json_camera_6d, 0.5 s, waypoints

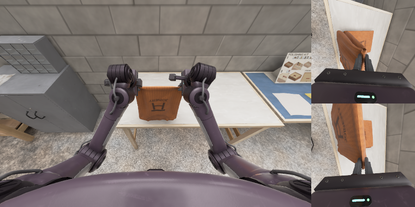R 134 -85 561, -12 7 99, 0 -100 7, 9. L -96 -84 561, 11 7 99, 0 -100 7, 9. Base. Head 0 52. Camera 770, 0 -61 -79
{"right": {"position": [0.134, -0.085, 0.561], "rotation": [-0.992, -0.006, -0.124, -0.002, -0.998, 0.067], "gripper": 0.009}, "left": {"position": [-0.096, -0.084, 0.561], "rotation": [-0.993, 0.012, 0.114, -0.004, -0.997, 0.073], "gripper": 0.009}, "base": [0.000, 0.000, 0.000], "head": [0.001, 0.909]}

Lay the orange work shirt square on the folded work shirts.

{"right": {"position": [0.134, -0.093, 0.722], "rotation": [-0.996, -0.018, -0.089, -0.007, -0.962, 0.272], "gripper": 0.005}, "left": {"position": [-0.094, -0.091, 0.723], "rotation": [-0.996, 0.031, 0.084, -0.006, -0.962, 0.274], "gripper": 0.005}, "base": [0.000, 0.000, 0.000], "head": [-0.002, 0.910]}
